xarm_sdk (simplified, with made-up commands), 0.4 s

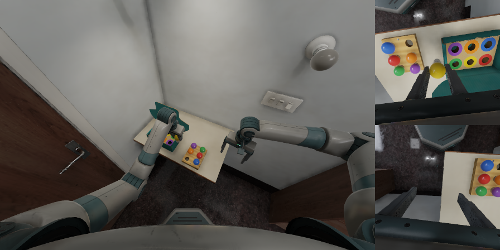R 453 -255 167, 0 0 -100, 55 83 0, 110. L 585 65 157, 21 -11 -97, 47 88 0, 41. Base. Head 0 50. Camera 133 -2 826, 64 0 -77, 0 -100 0
right.set_servo_cartesian([453.0, -254.9, 167.4, -180.0, 0.1, 146.5])
right.set_gripper_position(727)
left.set_servo_cartesian([585.1, 64.8, 157.2, -180.0, 13.6, 152.0])
left.set_gripper_position(275)
base.move(0.0, 0.0, 0.0)
head.move(0.0, 50.1)

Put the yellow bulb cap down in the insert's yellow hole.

right.set_servo_cartesian([452.8, -255.3, 167.3, -180.0, 0.1, 146.5])
left.set_servo_cartesian([674.1, 128.9, 156.1, -180.2, 13.9, 152.1])
left.set_gripper_position(265)
